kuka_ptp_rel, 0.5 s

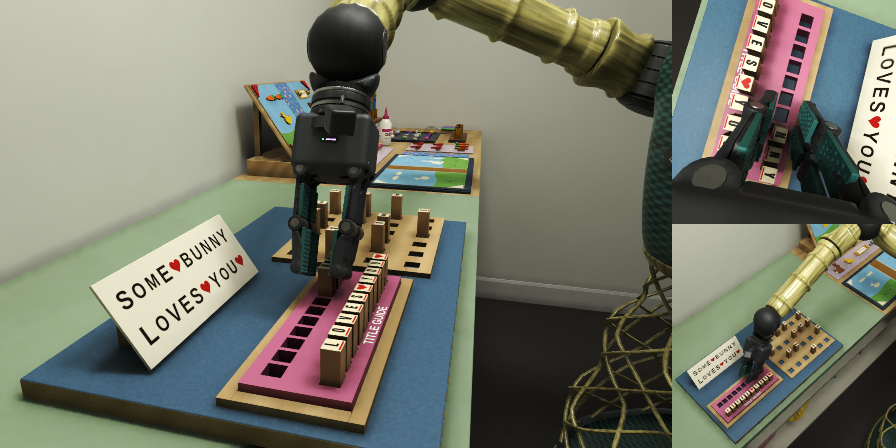R joints 112 11 65 88 -67 -47 4, 797 217 846, 17 39 -90, 91 -42 -1, 26. Torso joints 462. Camera 866 703 1036, -16 -94 -30, -99 16 1

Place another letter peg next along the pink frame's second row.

PTP_REL {A1 1.95, A2 1.57, A3 0.94, A4 0.96, A5 1.61, A6 -1.73, A7 -0.83}
GRIP(26.2)
